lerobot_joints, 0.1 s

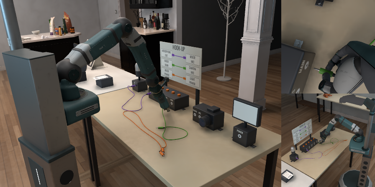R joints 6 57 99 1 123, 664 -48 38, 67 43 -61, -24 -65 -72, 1, tips 18 35 107, 19 56 108, 7 45 62. Torso joints 695. Base. Camera -491 -945 672, 68 65 -35, 67 -74 -6
{"j1.pos": 6.5, "j2.pos": 57.3, "j3.pos": 98.5, "j4.pos": 1.0, "j5.pos": 122.7, "grip.pos": 1, "thumb_x.pos": 17.8, "thumb_y.pos": 34.8, "thumb_z.pos": 106.5, "index_x.pos": 19.1, "index_y.pos": 55.9, "index_z.pos": 108.2, "middle_x.pos": 6.5, "middle_y.pos": 44.9, "middle_z.pos": 62.3, "t1.pos": 694.8, "forward.pos": 0.0, "left.pos": 0.0, "turn_left.pos": 0.0}

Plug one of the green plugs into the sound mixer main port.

{"j1.pos": 6.5, "j2.pos": 57.2, "j3.pos": 98.6, "j4.pos": 1.0, "j5.pos": 122.6, "grip.pos": 0, "thumb_x.pos": 18.9, "thumb_y.pos": 38.8, "thumb_z.pos": 104.4, "index_x.pos": 19.8, "index_y.pos": 50.9, "index_z.pos": 105.0, "middle_x.pos": 6.5, "middle_y.pos": 44.9, "middle_z.pos": 62.2, "t1.pos": 694.8, "forward.pos": 0.0, "left.pos": 0.0, "turn_left.pos": 0.0}
